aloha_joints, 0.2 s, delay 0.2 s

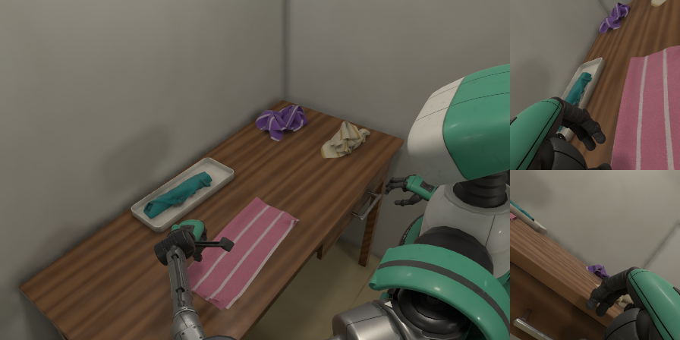R joints 26 96 -108 107 -86 -76 168, 255 -473 786, 66 -4 -75, 75 -4 67, 34, tips 15 22 125, 24 71 125, 6 72 125, -10 40 67, -21 39 60. L joints 91 54 -99 93 107 -33 -29, 565 139 923, 10 -14 -99, -56 81 -17, 22, tips 15 -28 124, 24 -66 125, 6 -66 126, -10 -40 66, -21 -39 60. Torso joints 271. Base. Camera 50 593 1708, 46 -63 -62, -82 -56 -4
[1.586, 0.939, -1.725, 1.618, 1.876, -0.584, -0.505, 0.23, 0.015, -0.028, 0.124, 0.024, -0.066, 0.125, 0.006, -0.066, 0.126, -0.010, -0.040, 0.066, -0.021, -0.039, 0.060, 0.462, 1.671, -1.888, 1.869, -1.498, -1.334, 2.926, 0.36, 0.015, 0.022, 0.125, 0.024, 0.071, 0.125, 0.006, 0.072, 0.125, -0.010, 0.040, 0.067, -0.021, 0.039, 0.060, 0.271, 0.000, 0.000, 0.000]

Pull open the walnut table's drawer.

[1.386, 0.977, -1.390, 1.686, 1.673, -0.717, -0.415, 0.23, 0.015, -0.028, 0.125, 0.023, -0.066, 0.125, 0.006, -0.066, 0.126, -0.010, -0.041, 0.066, -0.021, -0.040, 0.059, 0.293, 1.697, -1.721, 1.900, -1.496, -1.386, 2.928, 0.36, 0.015, 0.022, 0.125, 0.024, 0.072, 0.125, 0.006, 0.071, 0.125, -0.010, 0.040, 0.067, -0.021, 0.039, 0.060, 0.230, 0.000, 0.000, 0.000]
